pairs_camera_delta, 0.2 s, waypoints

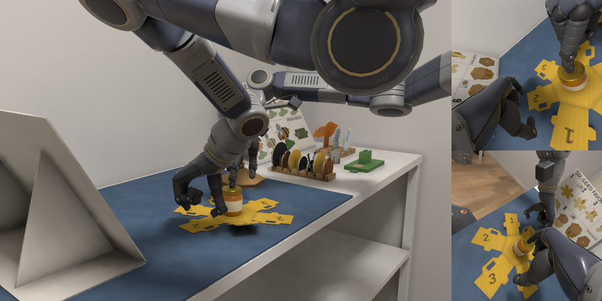R 39 62 965, -1 98 19, -52 16 -84, 53, tips 15 0 124, 15 93 125, 6 44 74, -10 40 66, -21 39 59. L -50 126 841, 1 98 20, 83 11 -55, 34, tips 15 -13 110, 15 -81 111, 6 -43 74, -10 -40 66, -21 -40 59. Base. Camera 340, 0 -98 -21

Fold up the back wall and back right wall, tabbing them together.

R: position x=+1 y=+4 z=+2 rotation rx=+0.7 ry=+0.1 rz=-0.5 grip=-2 thumb thumb_x=-1 thumb_y=-1 thumb_z=+0 index index_x=+0 index_y=-4 index_z=+1 middle middle_x=+0 middle_y=+0 middle_z=+0 ring ring_x=+0 ring_y=+0 ring_z=-1 little little_x=+0 little_y=+0 little_z=+0 | L: position x=-21 y=+12 z=+14 rotation rx=+0.6 ry=+11.0 rz=+2.3 grip=-1 thumb thumb_x=+0 thumb_y=+0 thumb_z=+0 index index_x=+0 index_y=+1 index_z=+0 middle middle_x=+0 middle_y=+0 middle_z=-1 ring ring_x=+0 ring_y=+0 ring_z=+0 little little_x=+0 little_y=+0 little_z=+0 | base forward=+0 left=+0 turn_left=+0.0
